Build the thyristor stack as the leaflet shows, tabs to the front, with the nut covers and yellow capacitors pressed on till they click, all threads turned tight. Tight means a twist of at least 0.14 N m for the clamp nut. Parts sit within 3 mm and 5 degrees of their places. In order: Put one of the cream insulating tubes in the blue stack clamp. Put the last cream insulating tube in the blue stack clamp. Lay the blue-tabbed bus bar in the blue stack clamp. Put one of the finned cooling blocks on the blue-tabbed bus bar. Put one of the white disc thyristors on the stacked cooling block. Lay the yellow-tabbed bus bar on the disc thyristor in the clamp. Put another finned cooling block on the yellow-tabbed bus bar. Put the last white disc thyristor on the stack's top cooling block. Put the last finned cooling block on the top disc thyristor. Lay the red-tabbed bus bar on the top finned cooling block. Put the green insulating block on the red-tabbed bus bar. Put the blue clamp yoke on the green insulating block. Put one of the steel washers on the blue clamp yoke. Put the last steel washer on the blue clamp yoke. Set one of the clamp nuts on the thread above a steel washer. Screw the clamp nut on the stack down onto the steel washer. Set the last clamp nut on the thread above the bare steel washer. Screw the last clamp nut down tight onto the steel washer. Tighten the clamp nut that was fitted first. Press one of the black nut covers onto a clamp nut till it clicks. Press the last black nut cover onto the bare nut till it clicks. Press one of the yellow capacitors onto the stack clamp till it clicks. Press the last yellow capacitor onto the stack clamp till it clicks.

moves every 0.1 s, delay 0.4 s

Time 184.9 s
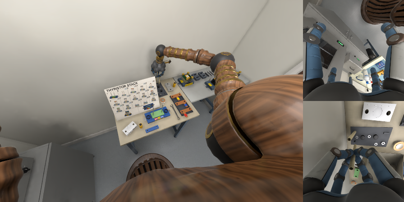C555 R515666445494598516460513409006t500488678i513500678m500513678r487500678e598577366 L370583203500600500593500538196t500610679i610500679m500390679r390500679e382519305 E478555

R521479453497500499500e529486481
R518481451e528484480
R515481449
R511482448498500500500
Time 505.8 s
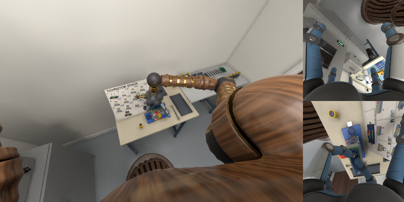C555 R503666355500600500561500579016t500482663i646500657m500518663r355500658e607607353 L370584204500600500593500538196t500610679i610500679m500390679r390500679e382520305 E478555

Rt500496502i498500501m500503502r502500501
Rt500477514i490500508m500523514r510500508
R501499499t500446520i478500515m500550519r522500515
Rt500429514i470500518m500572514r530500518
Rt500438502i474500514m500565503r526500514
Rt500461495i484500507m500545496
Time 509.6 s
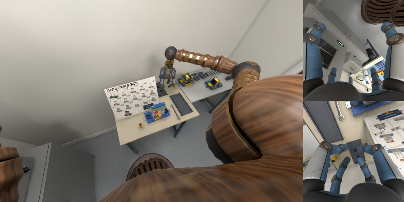C555 R531662412500600499419500559038t500469679i527500679m500527679r473500679e617584354 L370582204500600500593500538196t500610679i610500679m500390679r390500679e382519305 E478555

R495523517501481500500t500501501
R495525515501481500500
R495526512501482500500
R495527509501482500500
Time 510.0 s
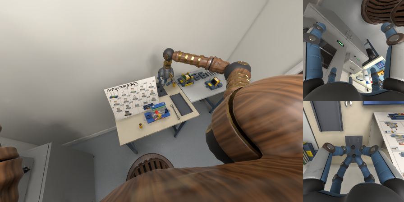C555 R529671422500600499406500534032t500472678i523500678m500523678r477500678e610586358 L370582204500600500593500538196t500610679i610500679m500390679r390500679e382519305 E478555

R497528507501482500500
R498527505501483500500e487511503
R499524502501485500500e490508502
R499516500501490500500
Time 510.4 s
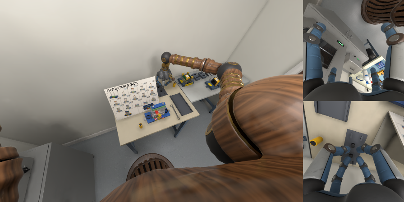C555 R527683428500600499400500506032t500474679i526500679m500526679r474500679e603591361 L370582204500600500593500538196t500610679i610500679m500390679r390500679e382519305 E478555

R499506499501496500500
R500501499501499500500
R501499498
hold
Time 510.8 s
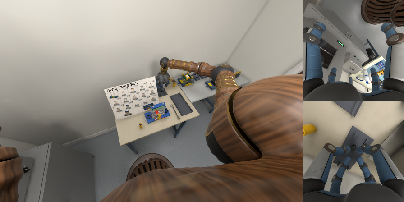C555 R526695430500600499402500482032t500474679i526500679m500526679r474500679e599595362 L370582204500600500593500538196t500610679i610500679m500390679r390500679e382519305 E478555

R500505499
R500518499
R500523498
R500519498
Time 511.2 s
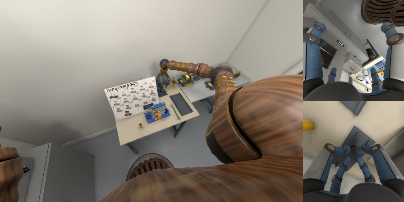C555 R526696430500600500402500480032t500474679i526500679m500526679r474500679e599595361 L370582204500600500593500538196t500610679i610500679m500390679r390500679e382519305 E478555

R500510499
hold
hold
hold
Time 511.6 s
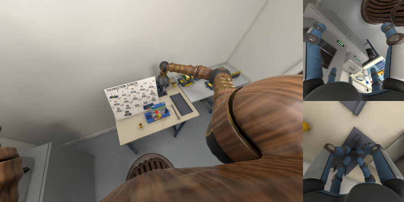C555 R526703430500600499402500480032t500474679i526500679m500526679r474500679e597600361 L370582204500600500593500538196t500610679i610500679m500390679r390500679e382519305 E478555

hold
hold
hold
hold
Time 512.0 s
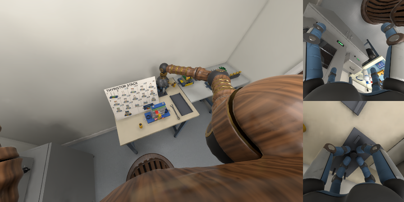C555 R526705430500600500402500480032t500474679i526500679m500526679r474500679e597601361 L370582204500600500593500538196t500610679i610500679m500390679r390500679e382519305 E478555

R500498499
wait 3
Rt500505500i495500500m500495500r505500500
hold
R500499499t500505500i495500500m500494500r505500500
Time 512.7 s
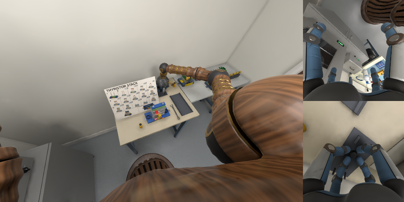C555 R526705430500600500402500480032t500474679i526500679m500526679r474500679e597601361 L370582204500600500593500538196t500610679i610500679m500390679r390500679e382519305 E478555

Rt500505500i495500500m500494500r505500500
Rt500505500i495500500m500494500r505500500
Rt500503500i495500500m500496500r506500500
Rt500505497i494500496m499492495r507500496
Rt500512492i483500489m499481488r517500489
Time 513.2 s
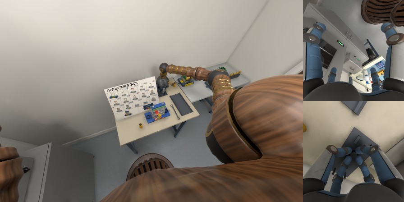C555 R526705430500600500402500480020t500480679i520500679m500520680r480500679e597601361 L370582204500600500593500538196t500610679i610500679m500390679r390500679e382519305 E478555

R500500499t500519488i474500482m499472481r527500482
Rt500520488i472500482m500471481r528500481
R501490498i473500483e501493502
R503474496r527500482e508486501
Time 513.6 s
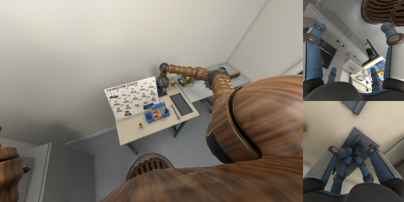C555 R526705430500600500402500480016t500482679i518500678m500518679r482500679e597601361 L370582204500600500593500538196t500610679i610500679m500390679r390500679e382519305 E478555

R509462490e517481498
R516458480e528478492
R522459471e535479486
R524463465e536482482
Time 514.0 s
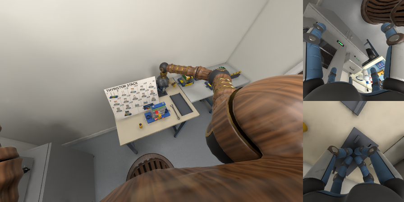C555 R527700430500600500402500480015t500482678i518500678m501517679r483500678e599598361 L370582204500600500593500538196t500610679i610500679m500390679r390500679e382519305 E478555

R522467461e535482480
R519470457e532485479
R516472454e530486478
R511473452e526488479
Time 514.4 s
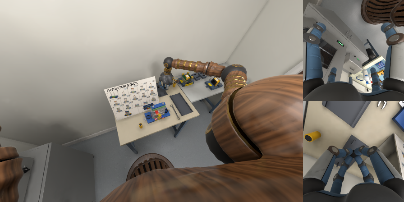C555 R535683419500600501402501480015t500482678i518500678m501517679r483500678e615588355 L370582204500600500593500538196t500610679i610500679m500390679r390500679e382519305 E478555

R505474450e521489482
R499475449e516488486
R494477449e513489489
R488479449e507492494
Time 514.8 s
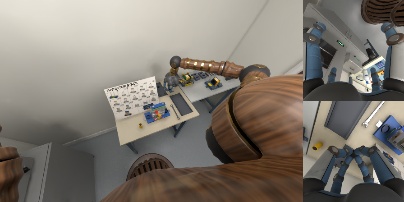C555 R542670400500600501402500480015t500482678i518500678m501517679r483500678e629582344 L370582204500600500593500538196t500610679i610500679m500390679r390500679e382519305 E478555

R479481452e499495503
R470483456e488498514
R461487462e478503524
R454491468e466505533
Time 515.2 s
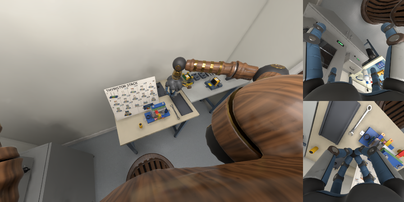C555 R540660379500600501402500480015t500482678i518500678m501517679r483500678e636577338 L370582204500600500593500538196t500610679i610500679m500390679r390500679e382519306 E478555

R449496475e459509537
R447500480e452509538
R453505484
R465512488
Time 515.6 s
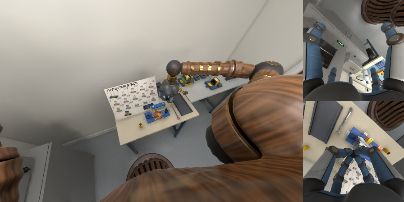C555 R525655362500600501402501480015t500482678i518500678m501517679r483500678e627577347 L370582204500600500593500538196t500610679i610500679m500390679r390500679e382519306 E478555

R479512493
R492505497
hold
Ri474501483m499472481r527498482
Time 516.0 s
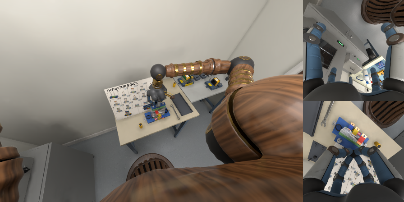C555 R506657355501600500402501480015t500482678i518500678m501517679r483500678e609582360 L370583204500600500593500538196t500610679i610500679m500390679r390500679e383519305 E478555

R501500499
hold
hold
R500500499
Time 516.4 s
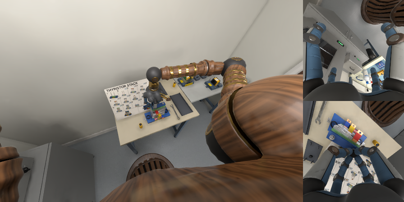C555 R503659355501600500402501480015t500482678i518500678m501517679r483500678e607583361 L370583204500600500593500538196t500610679i610500679m500390679r390500679e382519305 E478555

hold
R501500499
hold
hold
hold
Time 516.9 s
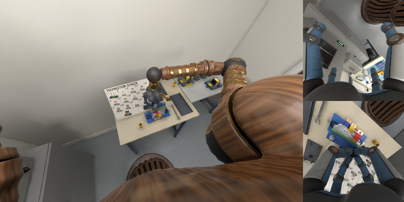C555 R503659355500600500402500480015t500482678i518500678m500517678r483499678e607583361 L370583204500600500593500538196t500610679i610500679m500390679r390500679e382519305 E478555

R499500499
R499501499
R500503499
R501504499
R501505499
R500505499
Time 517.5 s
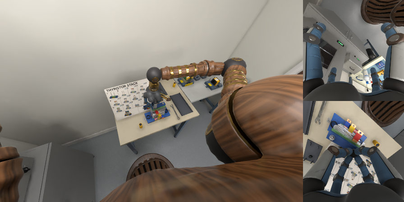C555 R503659355500600500402500480015t500482678i518500678m500517678r483499678e607584361 L370583204500600500593500538196t500610679i610500679m500390679r390500679e382519305 E478555

R500504499
R500504499
R500504499
R500506499
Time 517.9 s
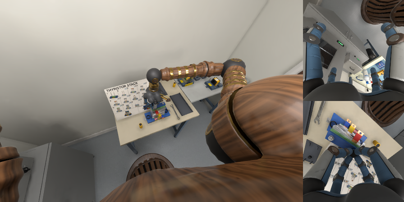C555 R503661355500600500402500480015t500482678i518500678m500517678r483499678e607585361 L370583204500600500593500538196t500610679i610500679m500390679r390500679e382519305 E478555

R500508499
R500509499
R500511499i473500483r527501483
R500513499
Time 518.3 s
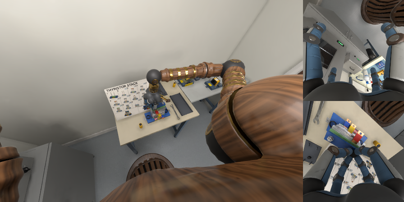C555 R503663355500600500402500480015t500482678i517500678m500517678r483499678e607586361 L370583204500600500593500538196t500610679i610500679m500390679r390500679e382519306 E478555

R500515499
R500500500
hold
hold
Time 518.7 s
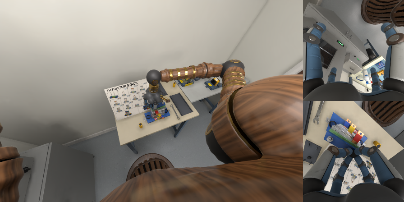C555 R503663356500600500402500480015t500482678i517500678m500517678r483499678e606586362 L370583204500600500593500538196t500610679i610500679m500390679r390500679e382519306 E478555

hold
hold
hold
R500499499
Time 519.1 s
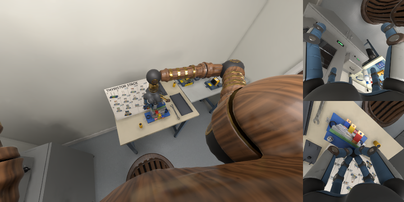C555 R503662355501600500402501480015t500482678i518500678m501517678r483500678e606586361 L369583204500600500593500538196t500610679i610500679m500390679r390500679e382519306 E478555

R500498499
R500498499
hold
hold
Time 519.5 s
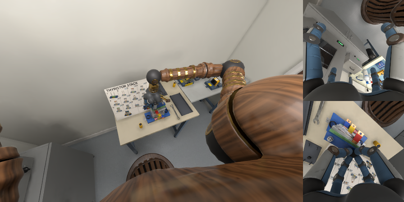C555 R503663355501600500402501480015t500482678i518500678m501517678r483500678e606586361 L370583204500600500593500538196t500610679i610500679m500390679r390500679e382519306 E478555

R500497499t500510495i485500492m499485492r514500492
Rt500499500i499500500m500499500r501500500
R500496499i501500500m500501500r499500500
R501493500t500499499i501500499m500501499r499500499
R505482502t500499499i501500499m500502499r498500499
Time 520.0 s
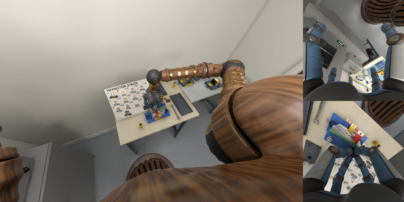C555 R503662355501600500402500480015t500482678i518500678m501517678r483500678e607586361 L370582204500600500593500538196t500610679i610500679m500390679r390500679e382519305 E478555

R511473505500499500500t500497500i502500500r497500500
R525474514t500494500i506500500m500506500r493500500
R537482523500498500500t500495501m499506501r494500501e534483480
R542493530500498500500i504500501e536487476
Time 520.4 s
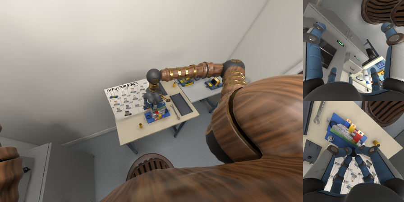C555 R503660355500600500402500480018t500480678i519500678m501519678r481500678e608584361 L370583204500600500593500538196t500610679i610500679m500390679r390500679e382519305 E478555

R541502533500498500500e530493477
R538508536500498500500e524496480
R534511538500498500500m500501500e516499485
R530514540500498499500
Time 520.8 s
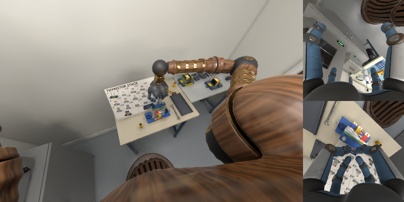C555 R515651363500600500403500478030t500475679i524500678m500524678r475500678e621577353 L370583204500600500593500538196t500610679i610500679m500390679r390500679e382519305 E478555

R525517542501498500500
R521519543501498500500
R518520544
R513522544502498499500
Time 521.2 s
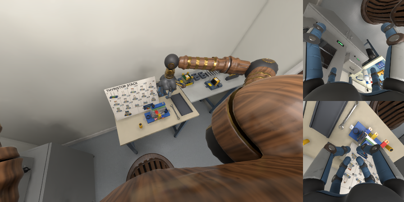C555 R531655380500600499403500475032t500474679i526500679m500526679r474500679e629576345 L370583204500600500593500538196t500610679i610500679m500390679r390500679e382519306 E478555

R509523545502498500500e484508513
R503523545501498500500
R497523545501498500500
R488524543502498500500
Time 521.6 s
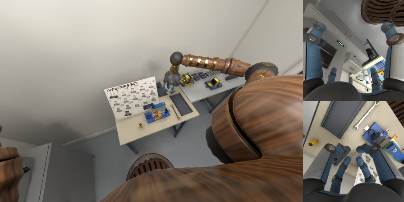C555 R540663399500600498404499472032t500474679i526500679m500526679r474500679e627580346 L370583204500600500593500538196t500610679i610500679m500390679r390500679e382519305 E478555

R480524542502498500500e460513526
R472523539502498499500e455510527
R467522536502498499500e450513526
R464523532502498500500e448513524
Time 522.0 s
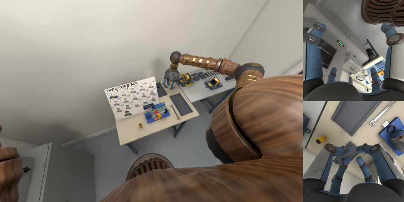C555 R541674419499600498405499469032t500474679i526500679m500526679r474500679e617586354 L370583204500600500593500538196t500610679i610500679m500390679r390500679e382519305 E478555

R463524528502498500500
R470523520
R478521512502499500500
R488513504
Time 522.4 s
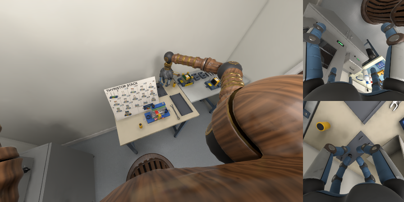C555 R530685436500600499406499466032t500474679i526500679m500526679r474500679e597590364 L370583204500600500593500538196t500610679i610500679m500390679r390500679e382519305 E478555

R495504500 L501500498
hold
hold
R499499498500500500500
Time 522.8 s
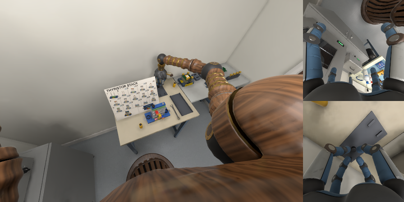C555 R520695445500600499407500464032t500474679i526500679m500526679r474500679e584595367 L370583203500600500593500538196t500610679i610500679m500390679r390500679e382519304 E478555

hold
R499506499
R499519499
R500524498
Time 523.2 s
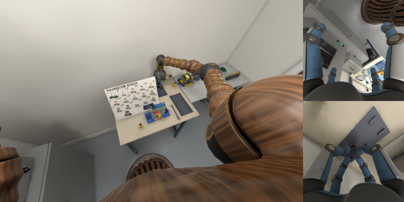C555 R519695445500600500407500464032t500474679i526500679m500526679r474500679e584595368 L370583203500600500593500538196t500610679i610500679m500390679r390500679e382519305 E478555

R500519499
R501511499
hold
hold
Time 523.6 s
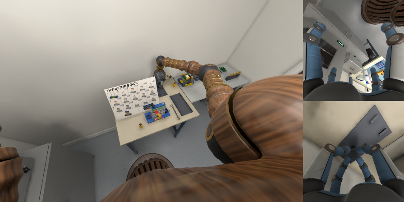C555 R518701445500600499407500464032t500474679i526500679m500526679r474500679e582599367 L370583204500600500593500538196t500610679i610500679m500390679r390500679e382519305 E478555

hold
hold
hold
hold
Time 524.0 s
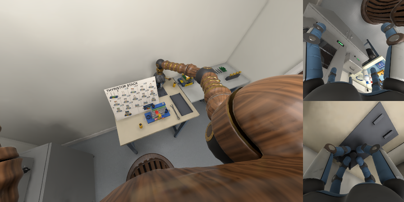C555 R519705445500600500407500464032t500474679i526500679m500526679r474500679e581601367 L370583203500600500593500538196t500610679i610500679m500390679r390500679e382519305 E478555

R500498499
hold
R500498499
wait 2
Rt500503500i496500500m500497500r503500500
Rt500506500i494500500m500495500r505500500
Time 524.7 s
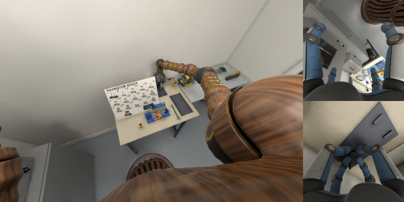C555 R519705445500600500407500464032t500474679i526500679m500526679r474500679e581601367 L370583204500600500593500538196t500610679i610500679m500390679r390500679e382519305 E478555

Ri494500500m500495500r505500500
Rt500506500i494500500m500495500r506500500
Rt500506500i494500500m500495500r506500500
Rt500506500i493500500m500495500r506500500
Rt500504498i493500496m500494497r506500497
Rt500511492i482500488m500483489r517500489
